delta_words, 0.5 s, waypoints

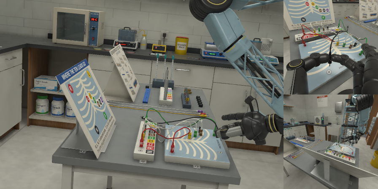R 311 398 1184, -75 40 52, 56 -2 83, 2, tips 0 -15 158, 30 95 176, 0 10 161, -30 95 176. Camera 1298, 2 24 97, 100 -9 0

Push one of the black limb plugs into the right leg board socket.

R right 3 down 27 near 2 tipnear 1 ccw 1 tipright 1 close 2t500516489i500500500m500473480r500500500
